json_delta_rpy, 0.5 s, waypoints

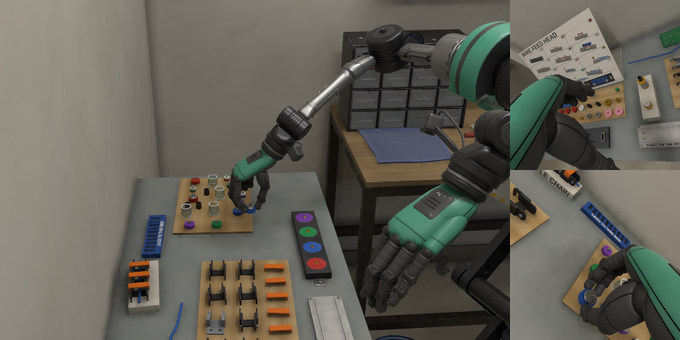R 482 -451 67, 1 0 -100, 96 -28 1, 17, tips 15 28 124, 24 61 125, 7 59 125, -10 40 59, -21 39 54. L 564 191 321, 0 0 -100, -100 0 0, 96, tips 15 12 123, 21 -106 124, 4 -106 125, -13 -107 122, -28 -104 102. Base. Camera 1029 693 827, -39 -79 -47, -90 44 0

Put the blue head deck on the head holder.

{"right": {"position": {"x": -58.7, "y": 107.0, "z": 10.0}, "rotation": {"roll": 0.0, "pitch": 0.3, "yaw": 23.7}, "grip": 0.03, "thumb": {"thumb_x": 1.9, "thumb_y": 17.9, "thumb_z": -5.0}, "index": {"index_x": -1.5, "index_y": -9.9, "index_z": -3.0}, "middle": {"middle_x": -0.9, "middle_y": -6.8, "middle_z": -3.4}, "ring": {"ring_x": 0.0, "ring_y": 1.0, "ring_z": -2.0}, "little": {"little_x": 0.0, "little_y": 1.0, "little_z": -1.7}}, "left": {"position": {"x": 0.3, "y": 0.6, "z": -0.9}, "rotation": {"roll": 0.1, "pitch": -0.1, "yaw": 0.1}}, "base": {"forward": 0.2, "left": -0.1, "turn_left": 0.0}}
